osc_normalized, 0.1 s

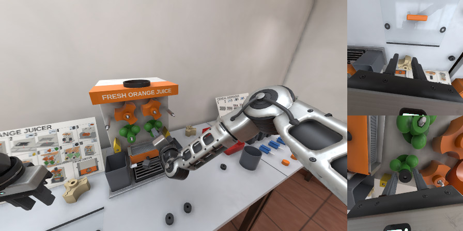R 585 28 240, 94 34 1, -17 45 88, 42. L 352 341 194, 15 0 -99, -15 99 -2, 36. Base. Camera 132 -8 543, 90 -8 -42, -9 -100 0

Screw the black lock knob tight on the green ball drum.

[0.000, 0.000, 0.000, 0.000, 0.000, 0.000, 0.24, 0.000, 0.000, 0.000, 0.000, 0.000, 0.000, 0.35, 0.000, 0.000, 0.000]
